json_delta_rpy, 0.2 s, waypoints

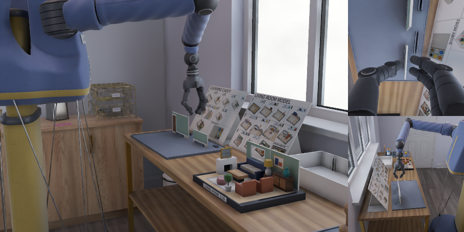R 690 50 179, 5 1 -100, 98 21 5, 15, tips 0 -20 177, 15 18 178, -15 18 178. Base. Camera 196 -1858 508, 19 96 -18, 98 -20 -2

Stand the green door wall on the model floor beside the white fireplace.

{"arm": {"position": {"x": -12.0, "y": 65.5, "z": -0.1}, "thumb": {"thumb_x": 0.0, "thumb_y": -0.1, "thumb_z": 0.0}, "index": {"index_x": 0.0, "index_y": 0.1, "index_z": -0.1}, "middle": {"middle_x": 0.0, "middle_y": 0.1, "middle_z": -0.1}}, "base": {"forward": 0.1, "left": 0.1, "turn_left": 0.0}}
